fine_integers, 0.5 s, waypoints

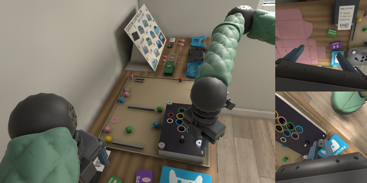R 580 90 912, 1 0 -100, -93 36 -1, 22. L 741 393 1043, 0 0 -100, 0 -100 0, 110. Base. Camera 514 461 1447, 46 -61 -65, -84 -52 -11
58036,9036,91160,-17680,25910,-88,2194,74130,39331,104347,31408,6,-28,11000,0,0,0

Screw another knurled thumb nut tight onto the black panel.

56750,8775,88713,-19377,24748,20,0,74194,39387,104270,31410,8,-10,11000,9,3,0
